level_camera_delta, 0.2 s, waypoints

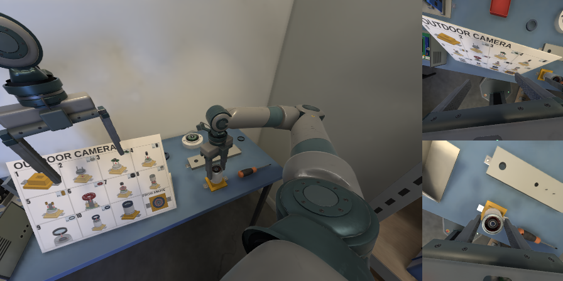R 23 477 410, 0 100 0, 75 0 66, 68. L -313 266 260, 0 100 0, 72 0 70, 128. Base. Camera 555, 0 60 80, 100 0 0

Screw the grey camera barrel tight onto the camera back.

R500500500501429500500 L500500500 B500500500
